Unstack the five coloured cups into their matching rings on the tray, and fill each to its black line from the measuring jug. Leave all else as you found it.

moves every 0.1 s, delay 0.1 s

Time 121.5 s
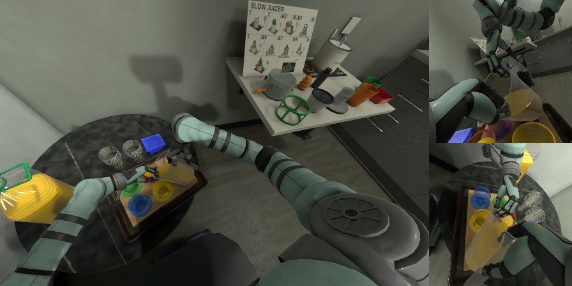C556 R489638310542590486410543506049t513509605i517571606m503571606e562598300 L464654299565576508459544420000t513466604i517456605m504455604e418613209 E471539

Lt504473486i499517491
hold
hold
hold
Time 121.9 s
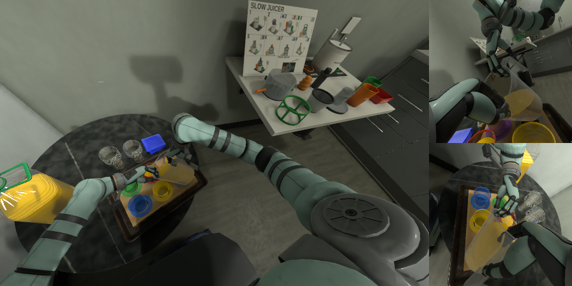C556 R489638310542590486410543506049t513509605i517571606m503571606e562598300 L464654299565576508459544420000t513466604i517456605m504455604e418613209 E471539

hold
hold
hold
hold
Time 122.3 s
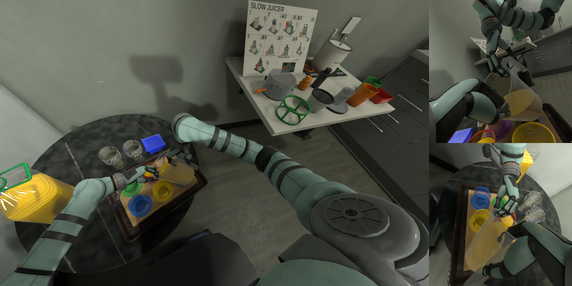C556 R489638310542590486410543506049t513509605i517571606m503571606e562598300 L464654299565576508459544420000t513466604i517456605m504455604e418613209 E471539

hold
hold
Rt504532492m500488498
hold
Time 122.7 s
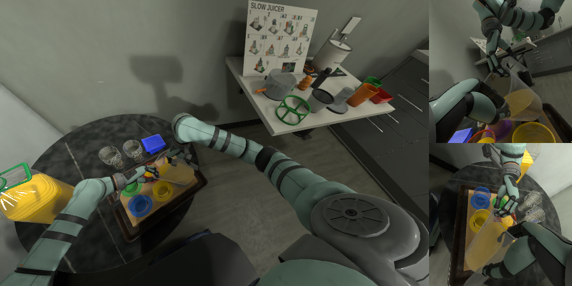C556 R489638310542590486410543506049t513509605i517571606m503571606e562598300 L464654299565576508459544420000t513466604i517456605m504455604e418613209 E471539

hold
hold
hold
hold
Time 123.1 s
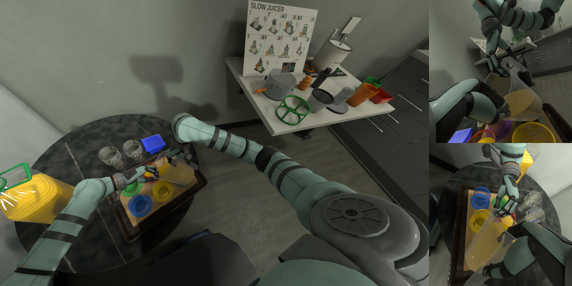C556 R489638310542590486410543506049t513510605i517571606m503571606e562598300 L464654299565576508459544420000t513466604i517456605m504455604e418613209 E471539

hold
hold
hold
hold
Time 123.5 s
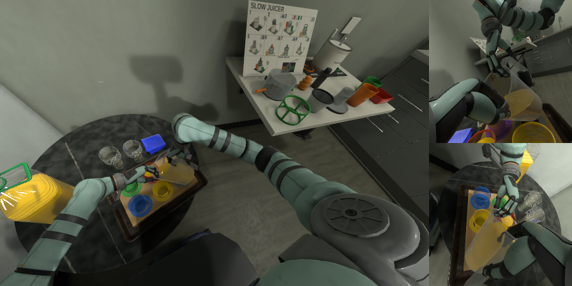C556 R489638310542590486410543506049t512510605i517571606m503571606e562598300 L464654299565576508459544420000t513466604i517456605m504455604e418613209 E471539

hold
hold
hold
hold
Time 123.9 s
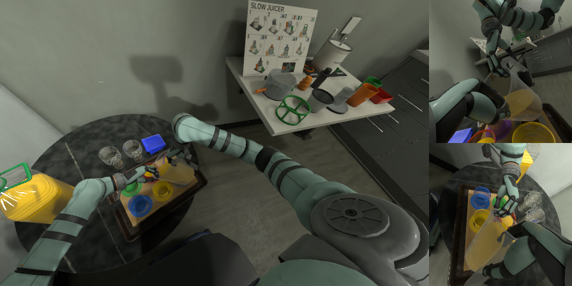C556 R489638310542590486410543506049t512510605i517571606m503571606e562598300 L464654299565576508459544420000t513466604i517456605m504455604e418613209 E471539

hold
hold
hold
hold
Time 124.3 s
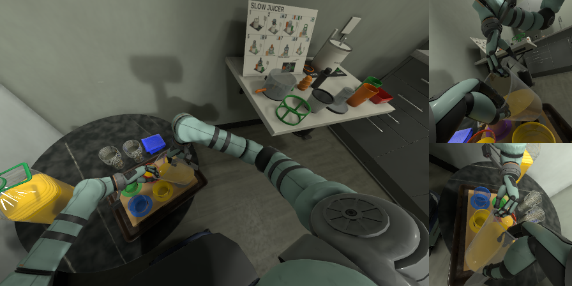C556 R489638310542590486410543506049t512510605i517571606m503571606e562598300 L464654299565576508459544420000t513466604i517456605m504455604e418613209 E471539

hold
hold
hold
hold
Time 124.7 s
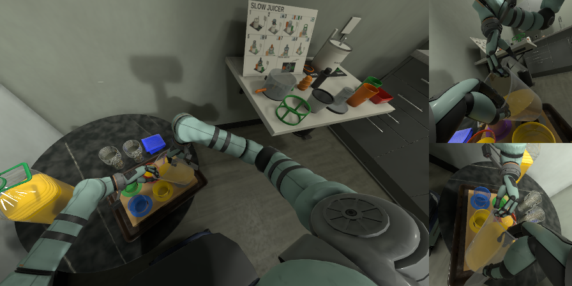C556 R489638310542590486410543506049t512510605i517571606m503571606e562598300 L464654299565576508459544420000t513466604i517456605m504455604e418613209 E471539

hold
hold
hold
hold
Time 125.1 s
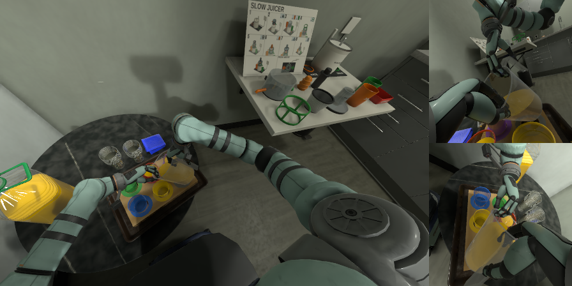C556 R489638310542590486410543506049t512510605i517571606m503571606e562598300 L464654299565576508459544420000t513466604i517456605m504455604e418613209 E471539

hold
hold
hold
hold
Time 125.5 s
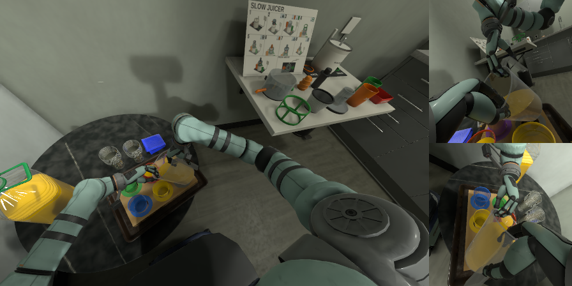C556 R489638310542590486410543506049t512510605i517571606m503571606e562598300 L464654299565576508459544420000t513466604i517456605m504455604e418613209 E471539

hold
R501496498 L503499497
R503496495 L505498495
R506496491500500502500e505504495 L508498491500499501500
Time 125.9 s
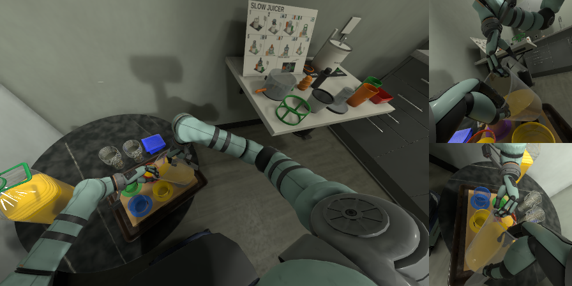C556 R489638310542590486410543506049t512510605i517571606m503571606e563598300 L464654299565576508459544420000t513466604i517456605m504455604e419613208 E471539

R510496488e508505494 L512498487
R512496486500500502500e511504494 L515498484500499500500
R514497484500499502500 L516499482500499500500
R515497483 L517498481500499500500
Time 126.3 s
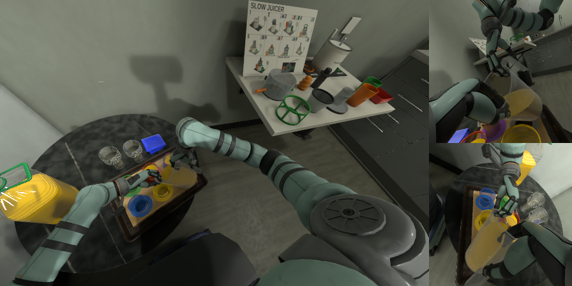C556 R493638305542590486410543506049t512510605i517571606m503571606e567600298 L468653294564576509460543419000t513466604i517456605m504455604e418614203 E471539

R515497482500499502500 L518499480500499501500
R515497482 L517499480500499501500t503473485
R514498483500500502500 L516500481500499500500
R513501485500500502500 L515503483
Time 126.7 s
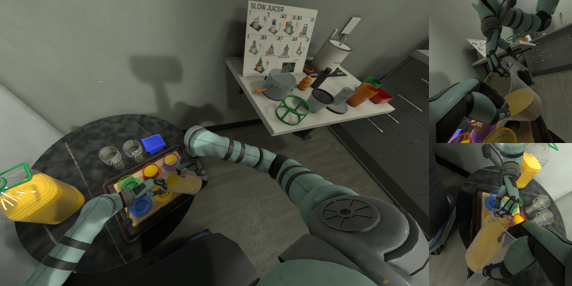C556 R500638298541590487409542504049t513510605i517571606m503571606e575601295 L475653287563577511461543419000t513466604i517456605m504455604e419616195 E471539

R511504487500499502500 L513506486500499500500
R507505491e505506490 L510507490
R504504494e502506492 L507507493
R502501497e500503495 L504504496
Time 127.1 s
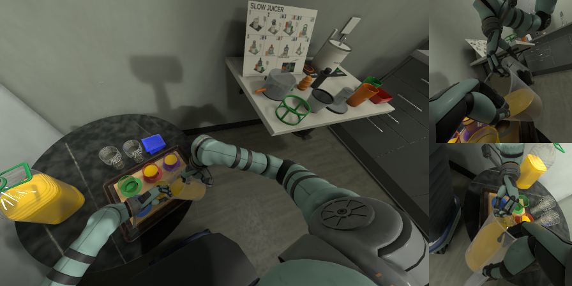C556 R505641293540591488409541502049t513510605i517571606m503571606e580602291 L480656281563577512462543418000t512466604i517456605m504455604e422617190 E471539

Re499501498
hold
hold
R499496499
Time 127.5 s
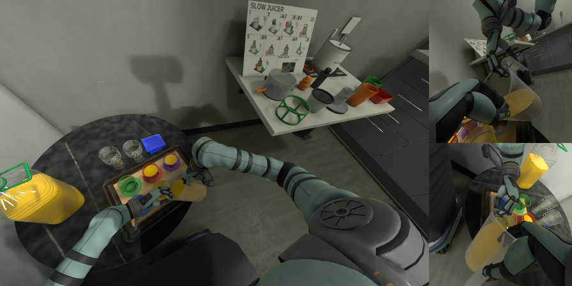C556 R506642292541591488409541502049t513510605i517571606m503571606e581603290 L480657280563577512462543418000t513466604i517456605m504455604e423618189 E471539

hold
hold
hold
hold
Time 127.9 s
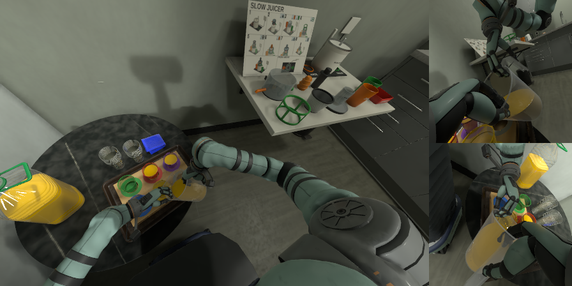C556 R506642292541591488409541502049t513510605i517571606m503571606e581603290 L480657280563577512462543418000t512466604i517456605m504455604e423618189 E471539

hold
hold
R499495500 L501498499
R498494500500501500500 L501498499500500498500
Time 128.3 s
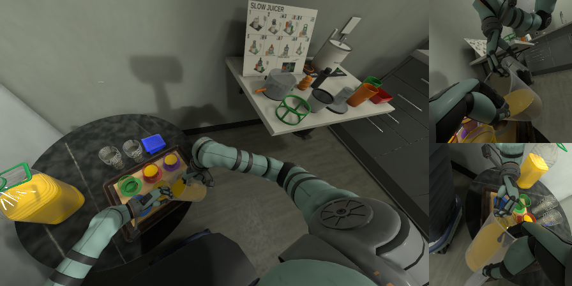C556 R506642292541591488409541502049t513510605i517571606m503571606e581603290 L480657280563577512462543418000t512466604i517456605m504455604e423618189 E471539

R497493500500501499500 L501498499
R496493500501500499500 L500498499500500497500
R496493500500500498500 L500498499499500496500
R496493500500501497500 L500499499500501496500
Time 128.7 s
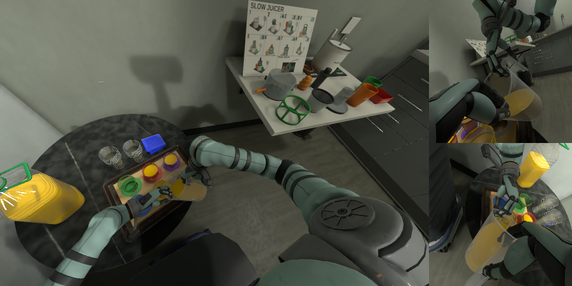C556 R505640293543589488410544502049t512510605i517571606m503571606e579602292 L480657280565575512464544418000t512466604i517456605m504455604e423618189 E471539

R495492500500501497500 L500498500500501496500
R495491500500501497500 L500498500500500496500
R495491500500501497500 L500498500500500495500
R494492500500501497500 L500498500500500495500
